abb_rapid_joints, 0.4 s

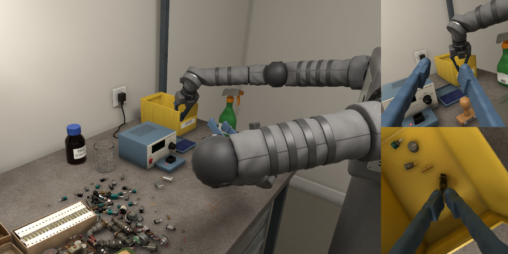R joints 76 17 -82 32 -144 77 35, 804 -324 50, 36 -25 -90, -57 -82 -1, 3. L joints 78 34 -126 125 -31 -85 -53, 500 -13 205, 77 -62 15, -55 -77 -33, 45. Camera 177 941 642, 37 -83 -41, -90 -43 6
T_ROB_R: MoveAbsJ [76.1,16.9,-81.9,32.1,-143.5,76.6,35.1], vmax, fine, tool0;
T_ROB_R: g_MoveTo 2.5;
T_ROB_L: MoveAbsJ [78.3,34.4,-126.0,125.2,-31.4,-85.0,-53.0], vmax, fine, tool0;
T_ROB_L: g_MoveTo 44.8;

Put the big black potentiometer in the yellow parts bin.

T_ROB_R: MoveAbsJ [75.3,18.0,-82.3,34.8,-144.0,76.9,36.8], vmax, fine, tool0;
T_ROB_R: g_MoveTo 0.2;
